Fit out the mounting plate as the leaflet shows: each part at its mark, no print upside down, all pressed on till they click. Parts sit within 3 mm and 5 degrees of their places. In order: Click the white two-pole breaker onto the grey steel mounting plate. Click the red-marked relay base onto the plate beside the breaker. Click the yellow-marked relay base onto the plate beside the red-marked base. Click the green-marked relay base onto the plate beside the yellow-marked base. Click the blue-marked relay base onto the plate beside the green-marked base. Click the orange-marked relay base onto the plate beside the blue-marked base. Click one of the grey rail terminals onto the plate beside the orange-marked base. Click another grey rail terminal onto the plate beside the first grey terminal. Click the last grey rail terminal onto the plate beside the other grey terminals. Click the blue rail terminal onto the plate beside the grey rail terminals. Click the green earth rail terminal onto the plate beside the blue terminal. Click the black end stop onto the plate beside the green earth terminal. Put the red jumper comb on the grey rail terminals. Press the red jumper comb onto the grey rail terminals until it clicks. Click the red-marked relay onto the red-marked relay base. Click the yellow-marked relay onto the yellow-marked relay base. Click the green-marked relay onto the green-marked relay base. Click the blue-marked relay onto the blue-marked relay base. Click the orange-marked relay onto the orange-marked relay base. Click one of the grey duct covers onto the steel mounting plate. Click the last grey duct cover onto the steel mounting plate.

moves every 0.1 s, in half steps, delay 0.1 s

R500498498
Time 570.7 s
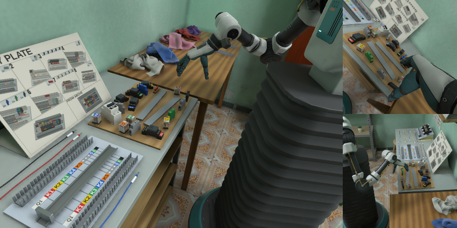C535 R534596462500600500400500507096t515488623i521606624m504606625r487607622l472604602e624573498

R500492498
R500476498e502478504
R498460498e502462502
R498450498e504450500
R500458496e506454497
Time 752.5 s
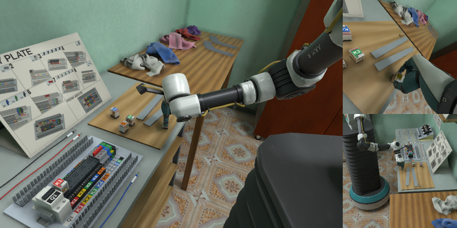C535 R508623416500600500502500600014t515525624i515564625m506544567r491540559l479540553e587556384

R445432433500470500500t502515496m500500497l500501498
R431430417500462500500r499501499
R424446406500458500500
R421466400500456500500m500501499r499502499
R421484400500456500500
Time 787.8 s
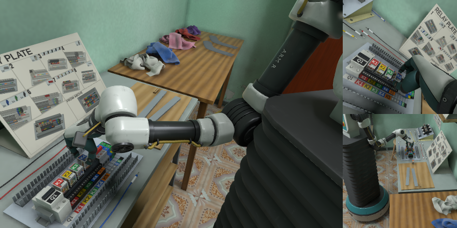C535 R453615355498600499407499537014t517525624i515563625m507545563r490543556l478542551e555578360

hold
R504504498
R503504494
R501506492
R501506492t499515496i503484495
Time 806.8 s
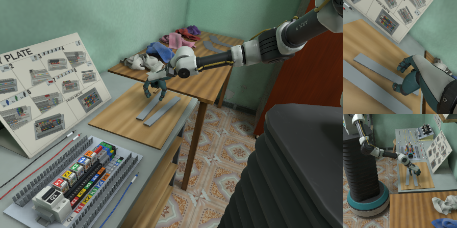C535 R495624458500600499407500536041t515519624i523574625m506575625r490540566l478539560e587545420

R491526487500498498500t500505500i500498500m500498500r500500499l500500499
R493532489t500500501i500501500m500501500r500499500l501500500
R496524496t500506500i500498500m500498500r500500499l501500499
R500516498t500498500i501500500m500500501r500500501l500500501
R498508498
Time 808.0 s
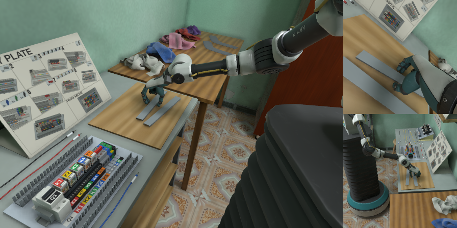C535 R494631457500600500406500535039t515520624i524574625m506573625r490540566l478539560e583552415

R502500498t500512500i500488500m500488500
Rt500501500i499500500m500499500
R502502498t500508498i499497499m500497498r500500499l501500499
Rt501517495i499493498m500494497r500500497l501500497
Rt502523493i499490497m499490496
R502502498502500500500r500500497l501500497
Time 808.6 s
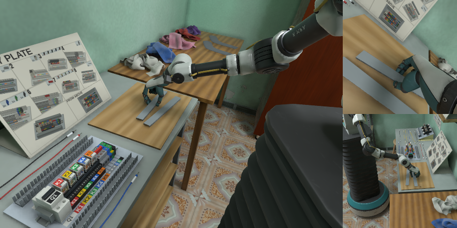C535 R494631457500600500406501535025t515526625i524566626m506565625r490540565l479539559e583552415

Ri499488497m499488496r500500497l501500497
Rr500500497
R500500496r500500497l500500498
R501490494
R497476490t501522493r500501497l500500498
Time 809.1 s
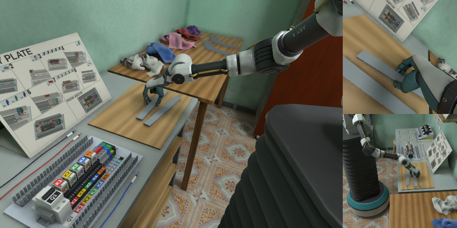C535 R494631457500600500406500535024t516526624i524565626m506565625r490540560l479539555e584552415

R488452478
R476436461
R463436437t501522493r499501499l500501499
R451446418
R441466404
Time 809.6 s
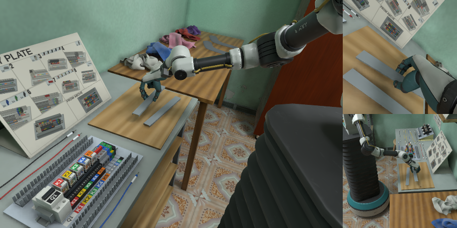C535 R490620449500600501406500535024t515526624i524565626m506565626r490541557l479540552e586548418

R434484397r500502499l500501499
R432494393
R432496391
R432496393500502500500
R434496394
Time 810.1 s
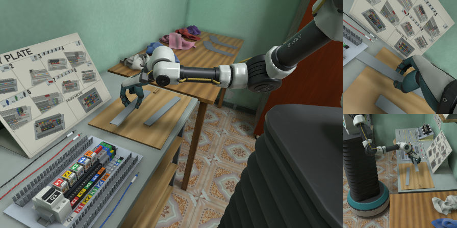C535 R474616424500600500406500535024t515526624i524565626m506565626r490543556l478541551e576564401

R432496391
R434498394
R434498395
R434498394
R436496394
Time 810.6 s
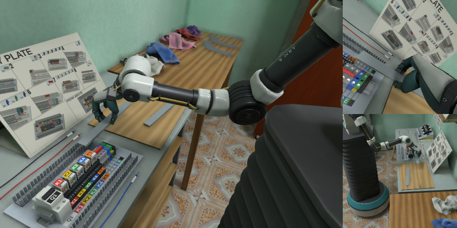C535 R456616397501600500407500536024t515526624i524565626m506565626r490543556l478541551e557574374

R436496394
R436496394
R438500398
R448512413
R456524426502500502500
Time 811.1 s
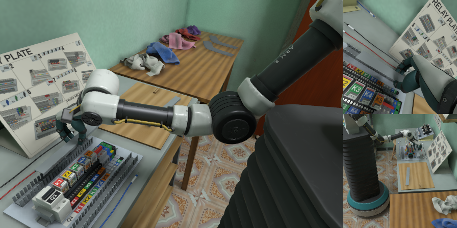C535 R439616370501600500407501536024t515526624i524565626m506565626r490543556l478541551e541569351

R472528450
R484524468
R494512485
hold
hold
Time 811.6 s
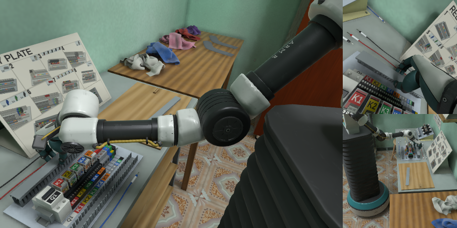C535 R432623358500600501407500536024t515526624i524565626m506565626r490543556l478541551e534564344

hold
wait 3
R504496500
hold
hold
hold
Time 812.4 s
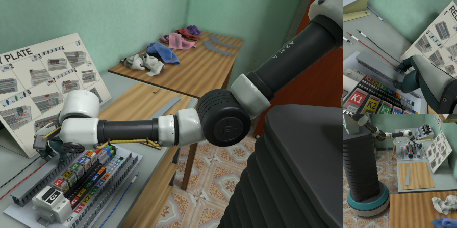C535 R432622359500600501407500536024t515526624i524565626m506565626r490543556l478541551e534564344

R500502500500504498500
R500506502500506498500
Rt503522493i497488496m500489495
R502500500
R502504498
R502508498
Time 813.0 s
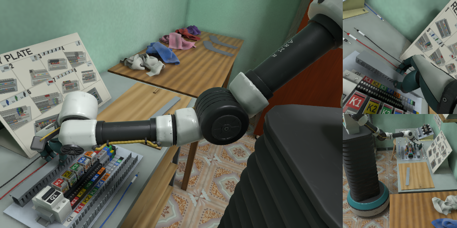C535 R432624359501600501408501538024t516526624i523565626m506564625r490543556l478541551e533563344

R502506498
hold
hold
R502504498500496500500
R502504498500492500500t501523494i499489497m500491497
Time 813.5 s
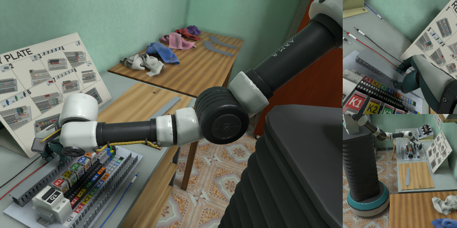C535 R432625359501600501408500538024t516526624i523564625m506564625r490543556l478541551e533563344

hold
R504502498500498498500
hold
R502504498
hold
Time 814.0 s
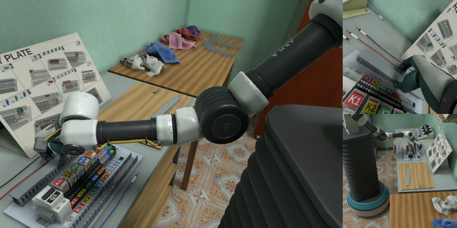C535 R432625359501600501406500535024t516526625i523565626m506564625r490543556l478541551e533563345

hold
hold
Rt500522493
hold
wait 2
R506504497500496500500
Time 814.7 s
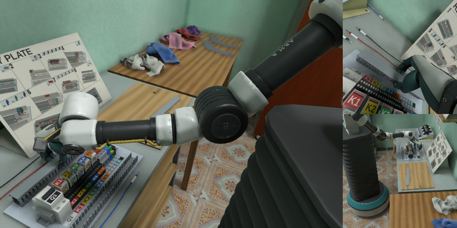C535 R431625359501600501406500535024t516526625i523565626m506564625r490543556l478541551e533563345

R506502497500494500500
R508504497
hold
hold
R507504495
hold
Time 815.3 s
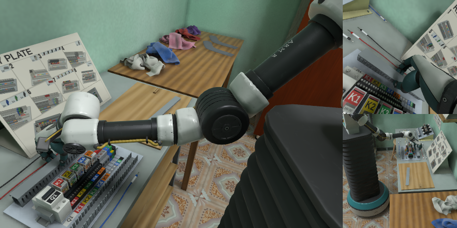C535 R432625359500600501406500533024t516526624i523565626m506564625r490543556l478541551e534564345

Rt499522493
hold
hold
R504504496
R504504498
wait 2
R506502503500496498500
R507502507
hold
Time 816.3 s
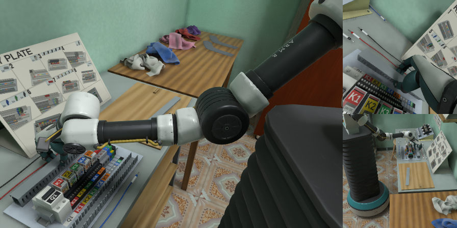C535 R432625359501600501405500532024t516526624i523565626m506564625r490543556l478541551e533564345

R500496500
R496494496
R495494493
R495494491500498502500
R495496491t498522493i500489496
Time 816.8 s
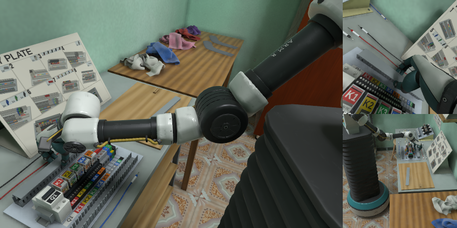C535 R432626360502600501405501532024t515526624i523565626m506564625r490543556l478541551e533564345

R497496492
R499496490
R501496490
R503496490
hold
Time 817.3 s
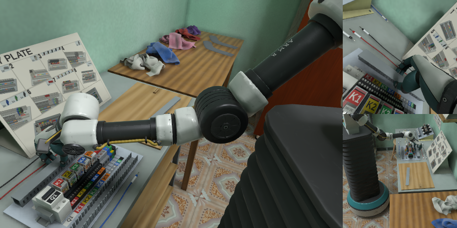C535 R432626359501600501405501531024t514525624i524564625m506563625r490543556l478541551e533563345

R505496493
R509496495t501523493
R509496495
R508496499
R508496501
